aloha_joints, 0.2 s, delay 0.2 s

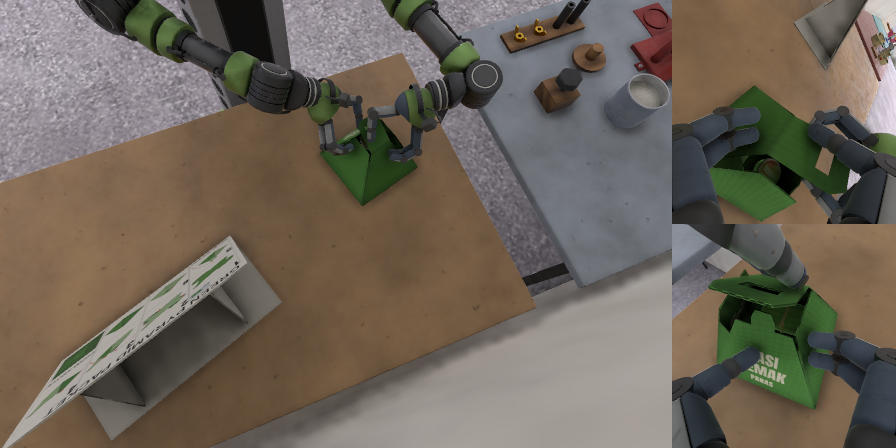R joints -23 -24 113 49 -55 55, 414 -7 837, 68 26 -68, 39 -92 3, 47, tips 0 -33 129, 12 31 130, -12 32 131. L joints -1 9 76 81 -114 46, 477 5 869, 4 -80 -60, -71 -45 54, 47, tips 0 33 130, 12 -31 131, -12 -32 131. Torso joints 653. Base. Camera 733 -329 1655, -22 19 -96, 61 79 2
[-0.014, 0.163, 1.329, 1.412, -1.984, 0.803, 0.38, 0.000, 0.033, 0.130, 0.012, -0.031, 0.131, -0.012, -0.032, 0.131, -0.409, -0.410, 1.965, 0.860, -0.960, 0.960, 0.37, 0.000, -0.033, 0.129, 0.012, 0.031, 0.130, -0.012, 0.032, 0.131, 0.653, 0.000, 0.000, 0.000]

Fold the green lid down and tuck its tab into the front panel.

[-0.048, 0.112, 1.458, 1.235, -1.984, 0.646, 0.38, 0.000, 0.033, 0.130, 0.012, -0.031, 0.131, -0.012, -0.033, 0.131, -0.409, -0.409, 1.964, 0.859, -0.960, 0.962, 0.37, 0.000, -0.032, 0.130, 0.012, 0.031, 0.131, -0.012, 0.032, 0.130, 0.652, 0.000, 0.000, 0.000]
